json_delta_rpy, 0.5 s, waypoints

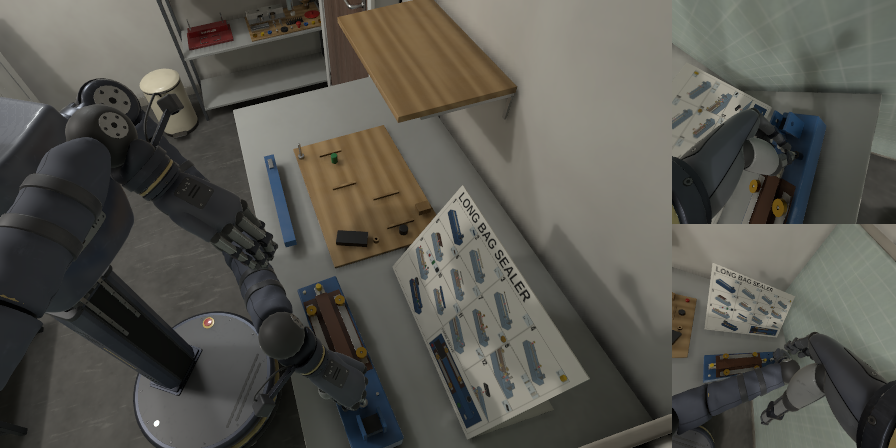R 440 29 438, 0 0 -100, 100 0 0, 96, tips 15 -12 123, 21 106 124, 4 106 125, -13 107 122, -28 104 102. L 625 -81 117, 0 0 -100, -99 13 0, 0, tips 15 -38 124, 16 -54 126, 7 -44 68, -10 -42 60, -22 -41 55. Camera 728 -245 931, -24 55 -80, 95 30 -8

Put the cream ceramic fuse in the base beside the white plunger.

{"right": {"position": {"x": 0.1, "y": 0.4, "z": 0.2}}, "left": {"position": {"x": 0.0, "y": 0.6, "z": -10.8}, "rotation": {"roll": -0.1, "pitch": 0.0, "yaw": 0.0}, "thumb": {"thumb_x": 1.0, "thumb_y": -5.8, "thumb_z": -1.7}, "index": {"index_x": 1.0, "index_y": 6.8, "index_z": -2.1}, "middle": {"middle_x": 0.0, "middle_y": 0.0, "middle_z": 0.1}, "ring": {"ring_x": -0.1, "ring_y": 0.0, "ring_z": 0.0}, "little": {"little_x": 0.3, "little_y": 0.0, "little_z": 0.1}}}
